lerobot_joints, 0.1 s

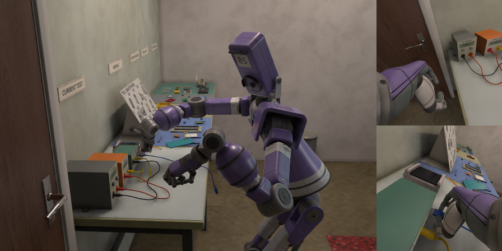R joints 109 22 -97 64 -121 97 -37, 641 -206 968, 26 5 -96, -9 -99 -8, 6, tips 18 32 107, 19 60 108, 7 45 65, -10 43 57. L joints 36 55 27 116 68 -99 27, 431 393 1101, 5 -28 -96, -98 -17 0, 12, tips 17 -28 107, 17 -66 107, 6 -44 74, -10 -40 66. Torso joints 461. Base. Camera 390 1533 1667, 1 -96 -29, -100 0 -2
{"right_j1.pos": 108.8, "right_j2.pos": 21.8, "right_j3.pos": -97.2, "right_j4.pos": 64.2, "right_j5.pos": -120.9, "right_j6.pos": 97.3, "right_j7.pos": -36.5, "right_grip.pos": 6, "right_thumb_x.pos": 17.9, "right_thumb_y.pos": 31.7, "right_thumb_z.pos": 106.6, "right_index_x.pos": 18.5, "right_index_y.pos": 59.8, "right_index_z.pos": 108.1, "right_middle_x.pos": 6.6, "right_middle_y.pos": 44.8, "right_middle_z.pos": 64.8, "right_ring_x.pos": -9.9, "right_ring_y.pos": 42.8, "right_ring_z.pos": 57.0, "left_j1.pos": 35.8, "left_j2.pos": 55.3, "left_j3.pos": 27.3, "left_j4.pos": 116.3, "left_j5.pos": 67.6, "left_j6.pos": -99.1, "left_j7.pos": 26.9, "left_grip.pos": 12, "left_thumb_x.pos": 17.2, "left_thumb_y.pos": -28.0, "left_thumb_z.pos": 106.8, "left_index_x.pos": 17.4, "left_index_y.pos": -66.0, "left_index_z.pos": 107.5, "left_middle_x.pos": 6.0, "left_middle_y.pos": -43.7, "left_middle_z.pos": 74.2, "left_ring_x.pos": -9.8, "left_ring_y.pos": -40.4, "left_ring_z.pos": 66.0, "t1.pos": 461.3, "forward.pos": 0.0, "left.pos": 0.0, "turn_left.pos": 0.0}

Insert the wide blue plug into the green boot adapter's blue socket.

{"right_j1.pos": 108.7, "right_j2.pos": 21.1, "right_j3.pos": -97.3, "right_j4.pos": 62.6, "right_j5.pos": -121.1, "right_j6.pos": 96.8, "right_j7.pos": -37.1, "right_grip.pos": 2, "right_thumb_x.pos": 17.8, "right_thumb_y.pos": 33.1, "right_thumb_z.pos": 105.5, "right_index_x.pos": 19.3, "right_index_y.pos": 54.9, "right_index_z.pos": 105.4, "right_middle_x.pos": 6.6, "right_middle_y.pos": 44.8, "right_middle_z.pos": 64.9, "right_ring_x.pos": -9.9, "right_ring_y.pos": 42.8, "right_ring_z.pos": 56.7, "left_j1.pos": 35.9, "left_j2.pos": 55.3, "left_j3.pos": 27.1, "left_j4.pos": 116.2, "left_j5.pos": 67.6, "left_j6.pos": -99.0, "left_j7.pos": 27.0, "left_grip.pos": 12, "left_thumb_x.pos": 17.9, "left_thumb_y.pos": -27.2, "left_thumb_z.pos": 107.3, "left_index_x.pos": 17.7, "left_index_y.pos": -66.5, "left_index_z.pos": 107.9, "left_middle_x.pos": 6.1, "left_middle_y.pos": -43.8, "left_middle_z.pos": 73.7, "left_ring_x.pos": -9.8, "left_ring_y.pos": -40.4, "left_ring_z.pos": 66.1, "t1.pos": 461.3, "forward.pos": 0.1, "left.pos": -0.2, "turn_left.pos": 0.0}
